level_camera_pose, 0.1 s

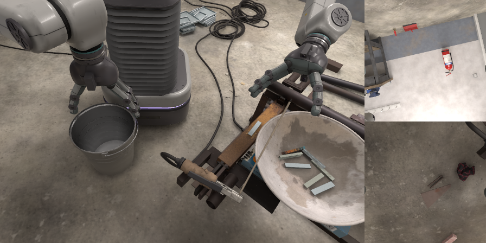R -163 416 380, 0 100 0, 100 0 5, 126, tips 0 -75 146, 12 74 147, -12 74 147. L 260 367 390, -53 44 -72, 69 -27 -67, 126, tips 0 75 145, 12 -74 147, -12 -74 147. Camera 1047, 4 76 64, 100 -6 0
R459604345500600500600500505126t500500500i500500500m500500500 L565592347447544428569473433126t500500500i500500500m500500500

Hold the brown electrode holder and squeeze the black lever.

L559606344452549427584503446126
